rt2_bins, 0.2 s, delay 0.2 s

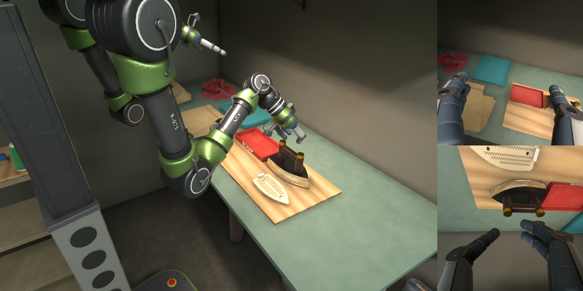R 574 -198 1132, 51 2 -86, -1 100 2, 34, tips 0 -26 145, 12 25 147, -12 25 147. L 551 223 1358, 82 0 -58, 0 -100 1, 126, tips 0 75 145, 12 -74 147, -12 -74 147. Base. Camera -109 -708 1646, 49 68 -55, 79 -61 -4

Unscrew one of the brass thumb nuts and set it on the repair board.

0 138 128 117 127 157 124 185 128 128 128 128 128 128 128 128 128 128 128 128 128 128 128 0 128 128 128 128 128 128 128 128 128 128 128 128
